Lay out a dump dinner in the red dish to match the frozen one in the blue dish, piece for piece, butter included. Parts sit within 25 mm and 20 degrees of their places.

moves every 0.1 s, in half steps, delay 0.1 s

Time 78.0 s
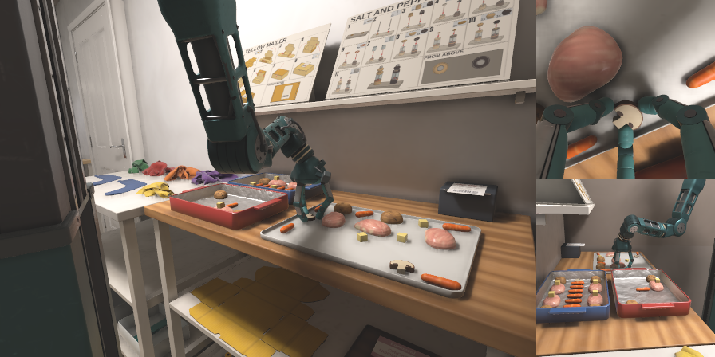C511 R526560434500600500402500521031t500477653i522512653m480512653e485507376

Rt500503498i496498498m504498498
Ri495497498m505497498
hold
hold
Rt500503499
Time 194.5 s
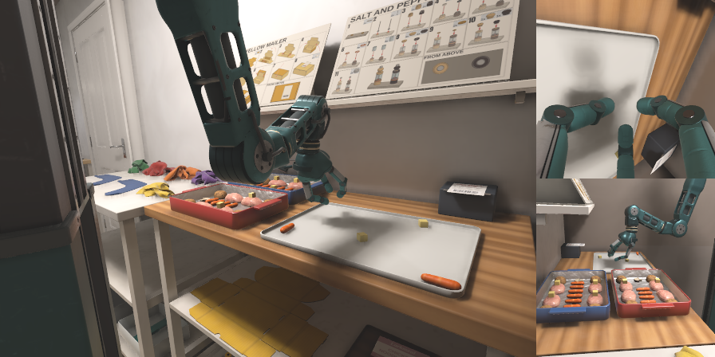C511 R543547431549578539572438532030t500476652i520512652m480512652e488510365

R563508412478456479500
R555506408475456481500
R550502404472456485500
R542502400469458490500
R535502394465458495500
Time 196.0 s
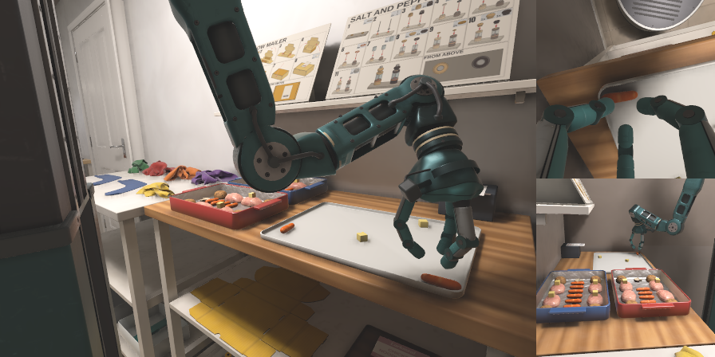C511 R562549348500600501490499599030t500476652i520512652m480512652e498509353

R500500500
hold
hold
hold
R500522500
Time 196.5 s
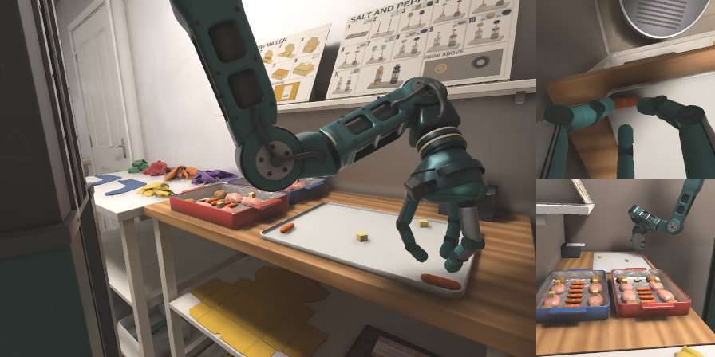C511 R562549348500600500489500599030t500476652i520512652m480512652e498509353

R501540502
R501536502
R502522503
R509510509
R515502514
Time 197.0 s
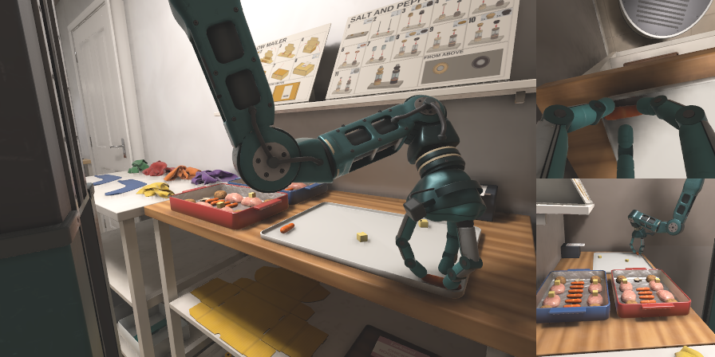C511 R563557349500600500489500599030t500476652i520512652m480512652e498509353

R517502517
R515508514
R510514507
R505518504
hold
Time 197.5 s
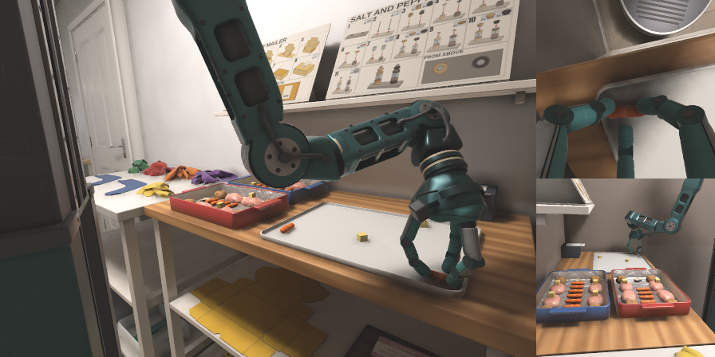C511 R566558352500600499489501599030t500478652i521512652m480512652e501508354

Rt500501501i498499500m502499500
Rt500504500i496498500m503498500
Rt500505500
Rt500505500i496498500m503498500
R497502500t500505500i496498500m501499500
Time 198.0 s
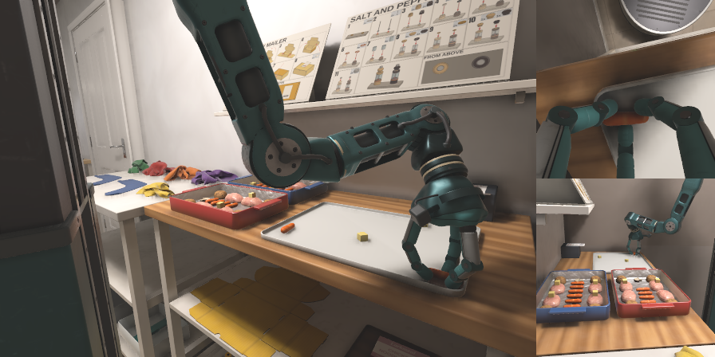C511 R566560352500600500489500599024t500481652i517510652m482510652e501508354

Rt500499500i496498500m499500500
R500502500500502500500t500499500i496497500
Ri495497500
R502502499500500500500i499500500
Rt500504498i496498497m505497498
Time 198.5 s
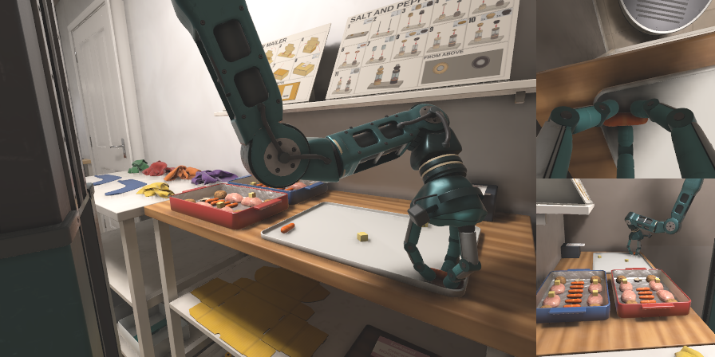C511 R566560352500600500490500600020t500482653i513508653m481511653e501508354

Rt500506497i494497496m508495496
R500502500m508496497
Rt500504499
hold
hold
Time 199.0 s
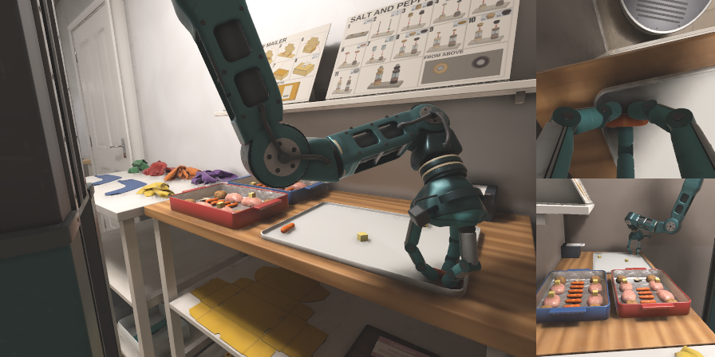C511 R566560352500600500490500599015t500486651i511506651m481511652e501508354

hold
R500500500
R500496500
R500490500
R500478500
R500466500
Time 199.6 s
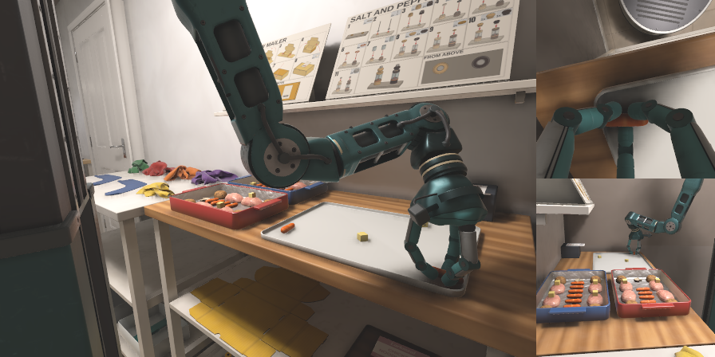C511 R566559352500600500490500599015t500486651i511506651m481511652e501508354

R503460500
R500460500
R500474500
hold
hold
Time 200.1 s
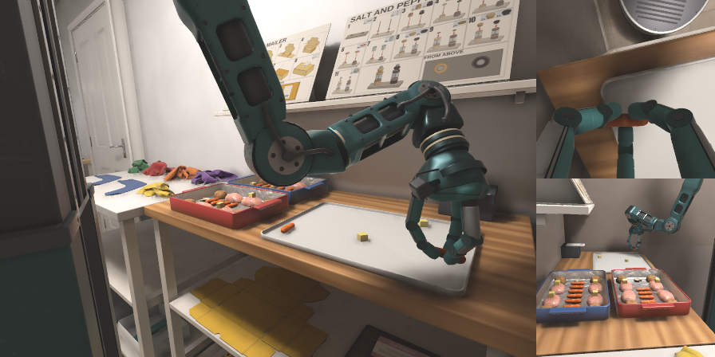C511 R566550352500600500490500599015t500486651i511506651m481511652e502508355

hold
R484502519514510488500
R467502540529520475500
R446502565539530468500
R431502586546536468500
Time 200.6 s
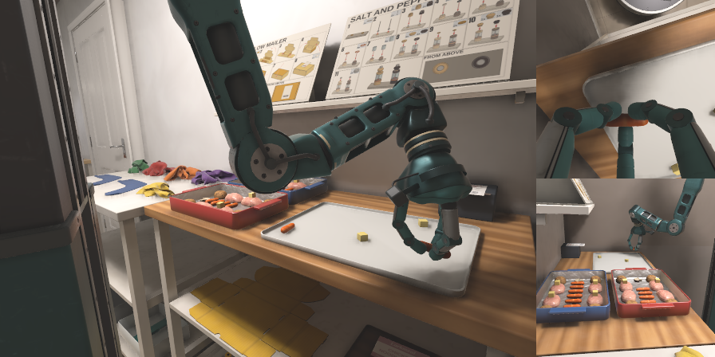C511 R562550358513598513499487599015t500486651i511506651m481511652e496510353

R424502593548540474500
R427500594546538482500
R428498592543536492500
R428496592542536500500
R425494592539534507500
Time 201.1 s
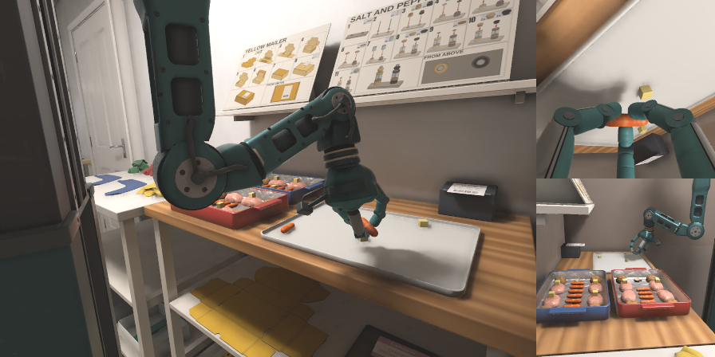C511 R543550384540582540527448581015t500486651i511506651m481511652e471512346

R425492592538532512500
R424488593535530519500
R421484593532528524500
R420478595528528526500
R419476597525526532500
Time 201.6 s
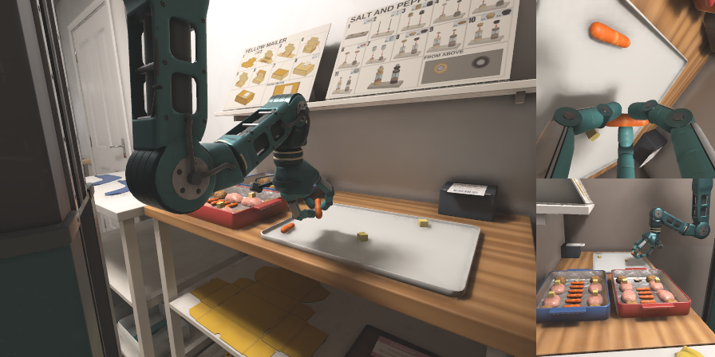C511 R522546409543574552556433550015t500486651i511506651m481511652e467512339

R416474599520524535500
R414474600514522537500
R412478601507520537500
R411484602498518538500
R411496602488514538500
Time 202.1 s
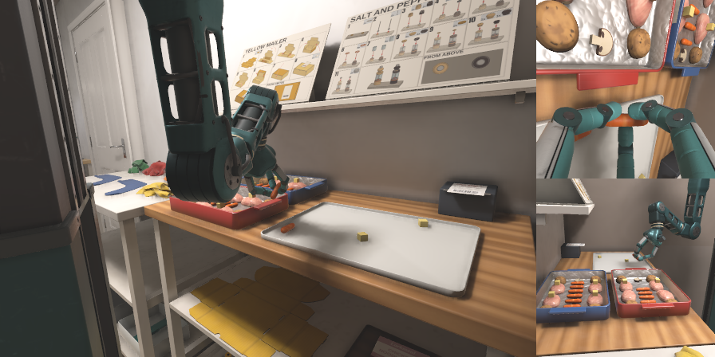C511 R499540435531580552583451526015t500486651i511506651m481511652e476513350

R412508601478510538500
R416520596469506536500
R426526586464502533500
R446526563467500526500
R466526539474498518500
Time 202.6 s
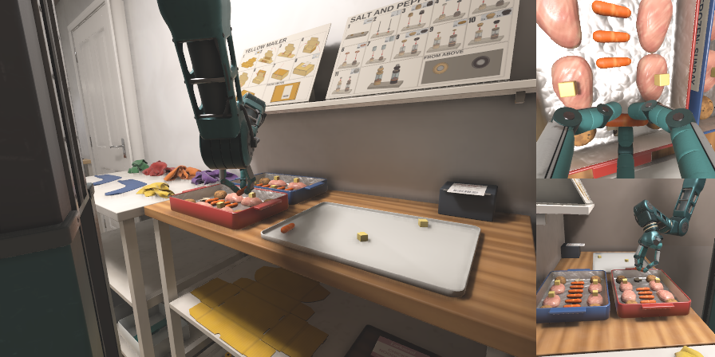C511 R476544458507596527595485527015t500486651i511506651m481511652e480506381

R484540519478498511500
R496550508481500504500
R501546502486500500500
R501534502490500500500
R501522502494500499500
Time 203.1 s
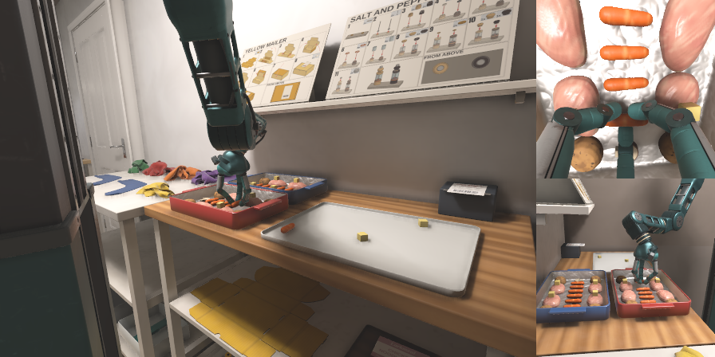C511 R473556461501600509596497529015t500486651i511506651m481511652e481498395

R500514500496500498500t500502499
R500508500497500500500t500499500i500500499m505497498
Rt500494500i506503501m501499499
Rt500491501i510506502m498501500
Rt500492501i510506502
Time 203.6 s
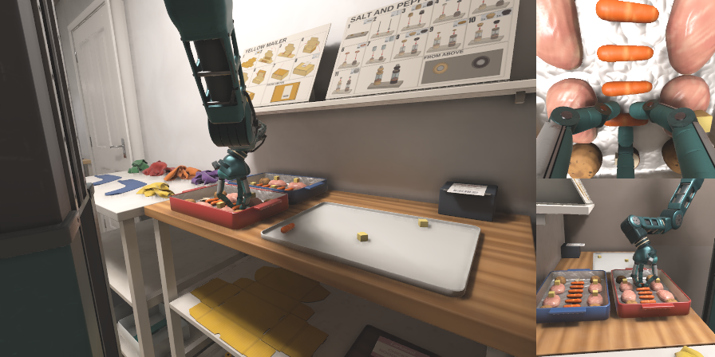C511 R473559461501600506596497529020t500482651i514508651m481511652e481496398

Rt500495501m498501500
Ri502501500
hold
hold
R500476500508500501500
R499452498517500500500
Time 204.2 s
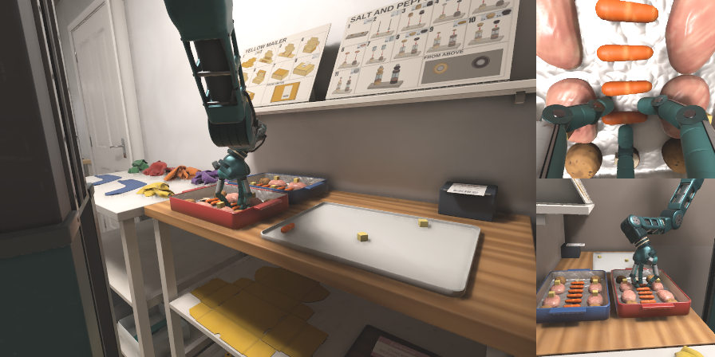C511 R473558461501600506596497529032t500475652i521512652m479512652e481496398

R500442497519500499500
R504444492517504500500t500497500i503502500m497502500
R519456475510518503500
R535470456499532506500
R556478434496544508500
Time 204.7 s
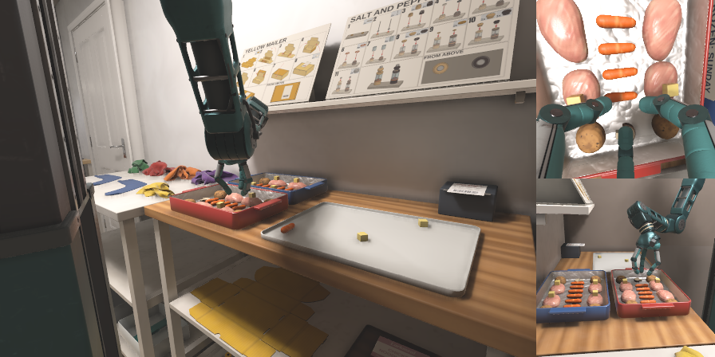C511 R476544458501598519598495519037t500473653i523514652m477513652e481502388

R569480417496554508500
R575486408494556509500
R577496404493554507500
R576508402490552507500
R572520408487550506500
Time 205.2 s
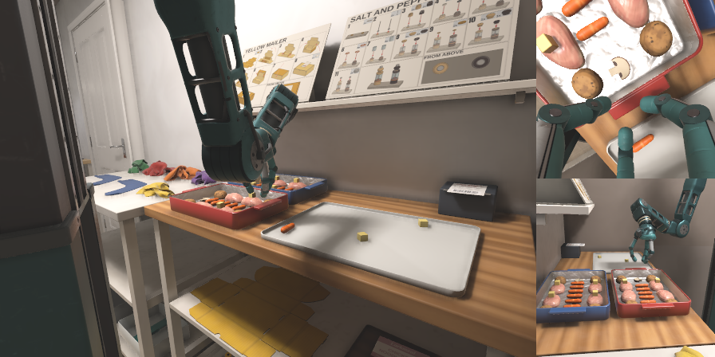C511 R497541432501599513594503467039t500473653i524514652m476514652e484510365

R564530418485544506500
R555536429485534503500
R541532447486524500500
R528524463490518500500
R515514482494510499500
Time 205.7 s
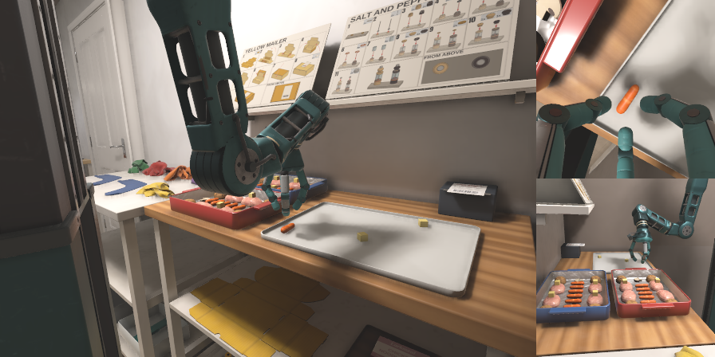C511 R509548415500600502581501441039t500473653i524514652m476514652e482512357

hold
hold
R500500500
R500504500
R501526502
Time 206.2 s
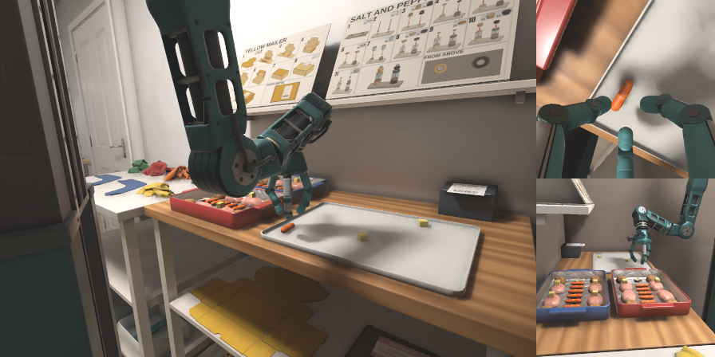C511 R510550413500600500579500439039t500473653i524514652m476514652e482512356

R502546503
R502548503
R501538502
R500520500
hold
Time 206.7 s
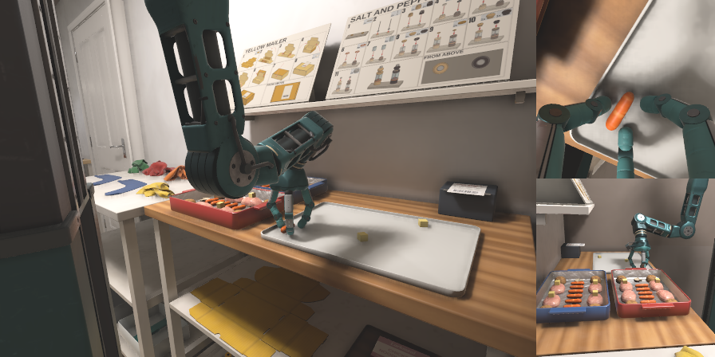C511 R511560414500600500579500439038t500473652i524514652m476514652e481512355

R500502500t500503500i498499500m502499500
Rt500505500i496498500m504498500
hold
Rt500505500i496498500m504498500
Rt500505500i496498500m504498500
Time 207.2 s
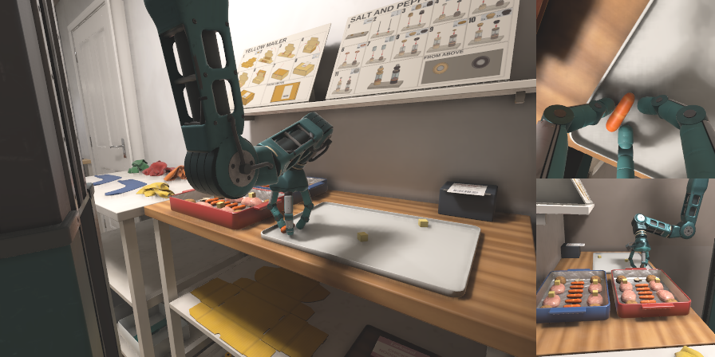C511 R511560414500600500579500439031t500477652i521512652m479512652e481512355

Rt500505500i496498500m504498500
Rt500505500i496498500m504498500
Rt500499500i496498500m499500500
Rt500499500i495497500
Rt500504499i497498499m503498499
Rt500508497i495497497m508495497
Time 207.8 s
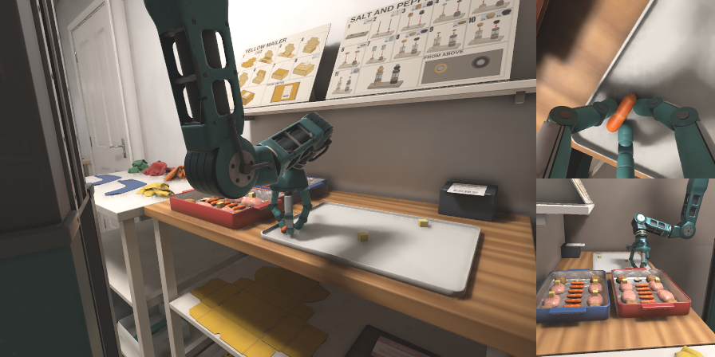C511 R511560414500600500579500439023t500480653i516509653m482511652e481512355

hold
Ri496497497
Ri496497498m504497498
Ri496497498m504497498
Ri497497498m504497498
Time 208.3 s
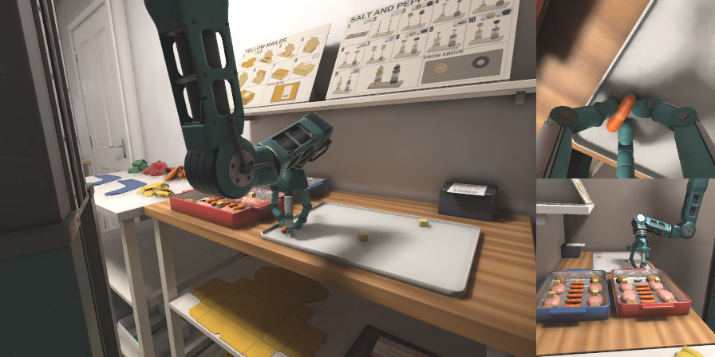C511 R511560414500600500579500439019t500481652i515509652m485509652e481512355

Ri497497498m504497498
Ri497496498m504496498
Ri497496498m504496498
R499498498i497496498m504496498
R499490498i497496498m503496498
R500478500i497496498m503496498
R501466502i498496498m503496498
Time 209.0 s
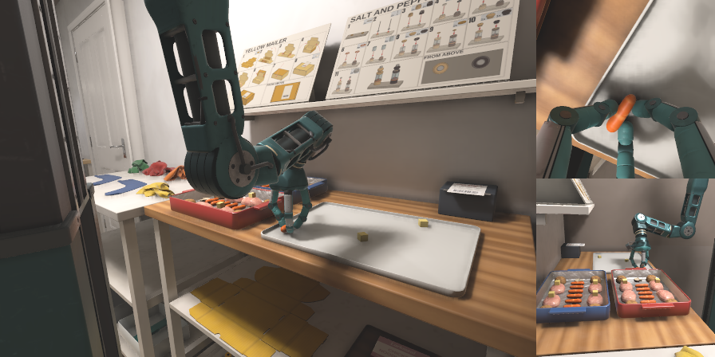C511 R511558414500600500579500439019t500481652i515509651m485509652e481512355

R500460500i498495498m503496498
R500460500i498495498m503496498
R500474500i498495499m503495498
Ri498495499m503495498
R500500500i498495499m503495498
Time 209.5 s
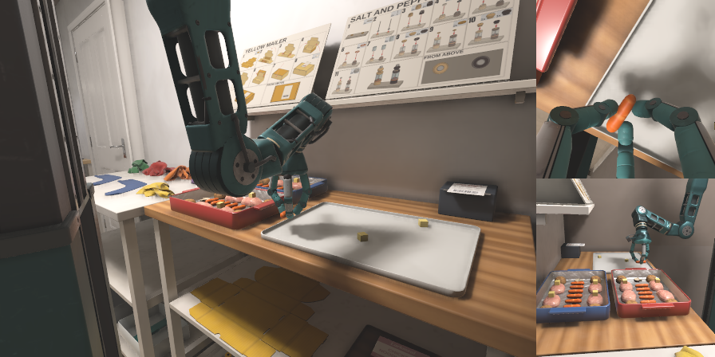C511 R511550414500600500579500439019t500481652i515509651m485509652e482512356

Ri498495498m503495498
R498498504i498495498m503495498
R486484525498502501500t500507497i498495498m502495498
R469468549497504500500i499495498m502495498
R453460575498506497500i499495498m502495498
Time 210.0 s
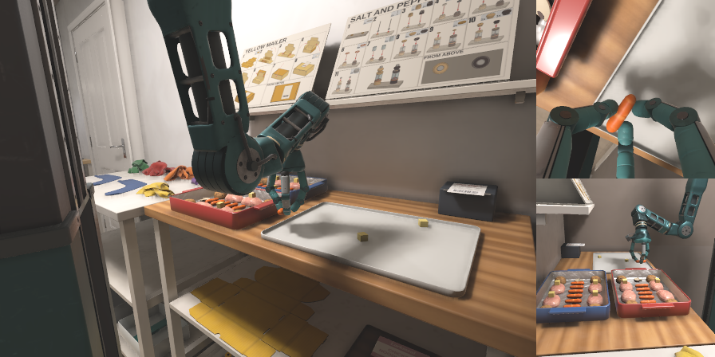C511 R507547419500600499578499438019t500481652i515509651m484509652e484511360

R439462594497508495500i499495499m502495499
R432476605495510496500i498495499m502495498
R430492606495510496500i498495499m502495498
R436508597495510496500i498495498m502495498
R444520584493510497500i498495498m502495498
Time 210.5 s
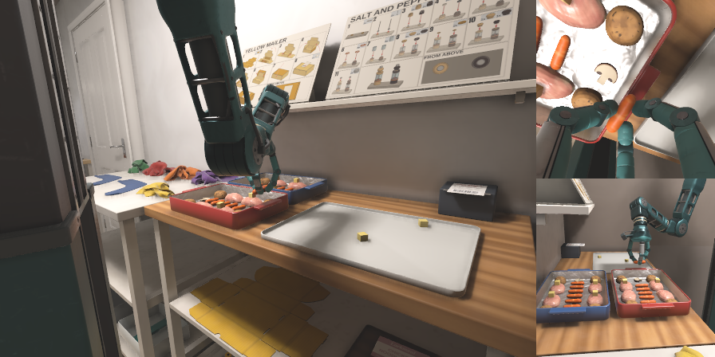C511 R492541443504600494573493432019t500481652i515509652m484509651e484508374

R458528559493508497500i498495499m502495499
R475534537498506497500i499495499m502495499
R490546517i498495499m502495499
R500552503500502500500i498495498m502495498
R502546496i498495498m502495498
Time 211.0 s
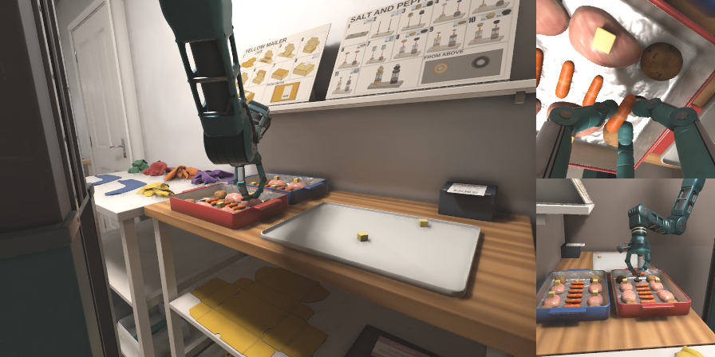C511 R484551455506599489569488429020t500481652i515509652m484509652e481504385

R500534497i498495498m502495498
R500522500i498495498m502495498
R500514500t500506498i499497499m502496499
Rt500502500i500499500m501499500
Rt500499500i501500500m499500500
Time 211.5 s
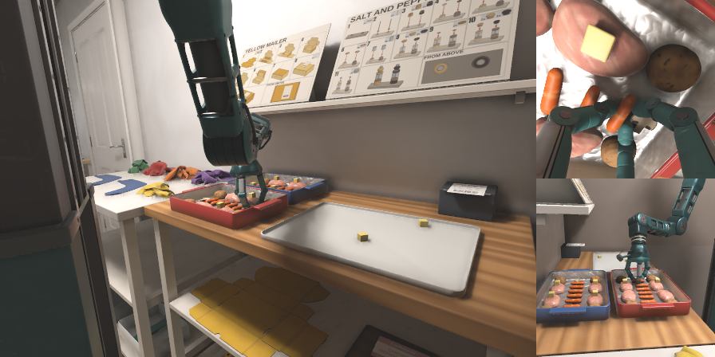C511 R484558455506599489569488428020t500481653i515509652m484509652e481505384

Ri501501500m499501500
R500500500t500498499i502501500m498501500
Rt500498499i503501500m497502500
Rt500497500i503502500
Rt500498500
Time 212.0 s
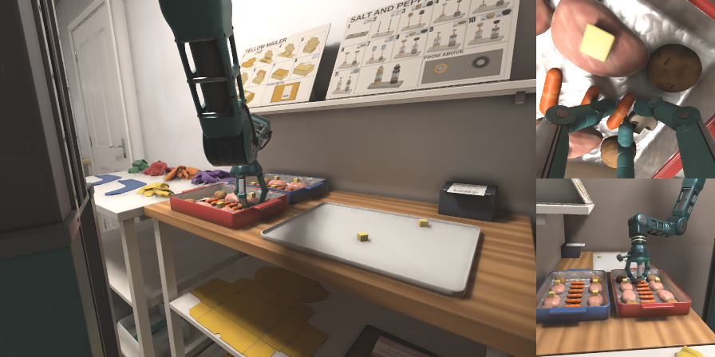C511 R484558455506599489569488428026t500478652i517510652m482511652e481505384

Ri502501500m499501500
Ri502501501
Rm499501501
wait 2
R500468500
R502438499
R508436497500502500500
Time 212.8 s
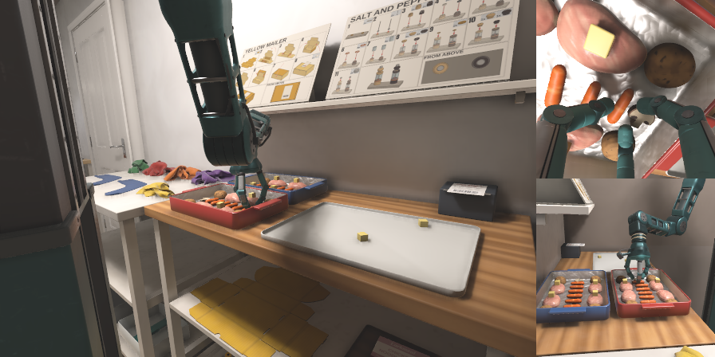C511 R484552455506599490569488428031t500476652i520512653m479512653e481504384

R519450492500506500500
R552460483502516499500
R586470469503528498500
R609482457503534500500
R620490452503534500500
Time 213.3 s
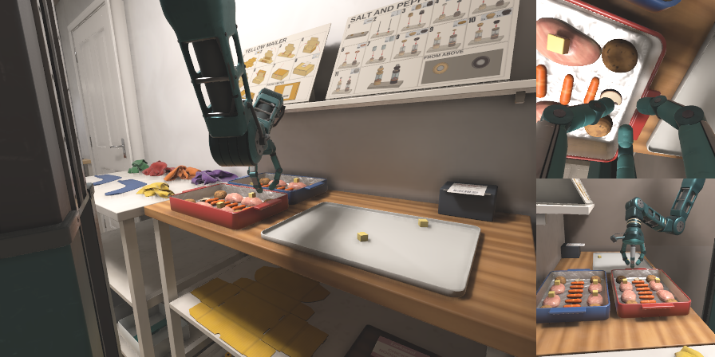C511 R497542450505599491557489419031t500476652i520512653m479512653e485505382

R625496451503534500500
R623502452502536499500
R622506451502536499500
R622510451502534499500
R622512448502532499500
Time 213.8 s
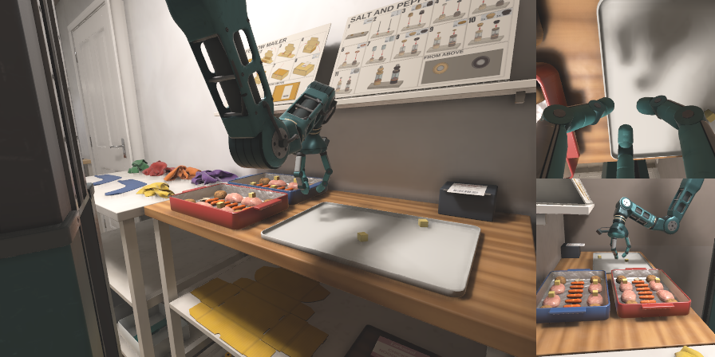C511 R531542436501600492527492404031t500476652i520512653m479512653e495505376

R622512448503532500500
R622512448504534499500
R621514449503534498500
R620514447503534498500
R617514447505534497500
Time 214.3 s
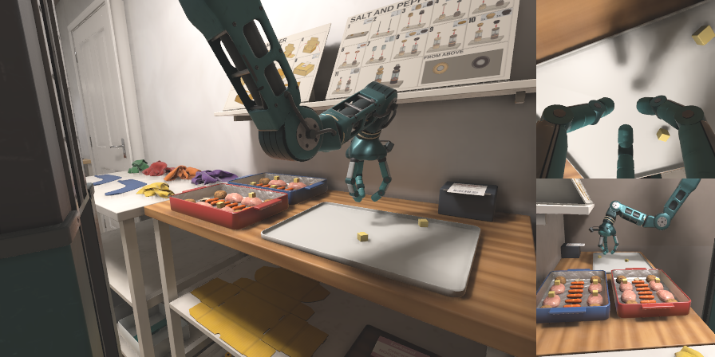C511 R564546422498600496496495400031t500476652i520512653m479512653e509502372

R609514450505530497500
R596514456503528498500
R576512466503522498500
R554508476502516496500
R528504488
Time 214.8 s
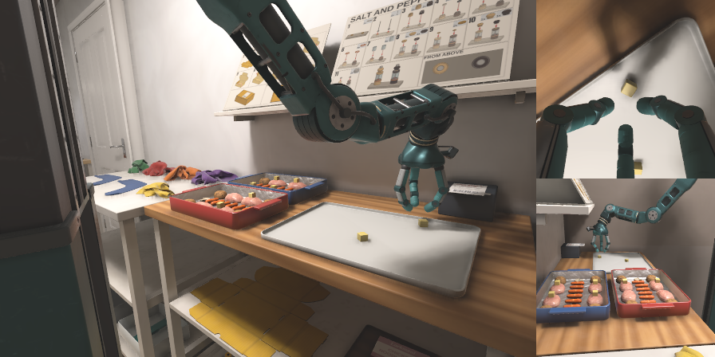C511 R590549410499600500471499404031t500476652i520512653m479512653e523494369

R509500496500502497500
hold
R498500501
hold
hold
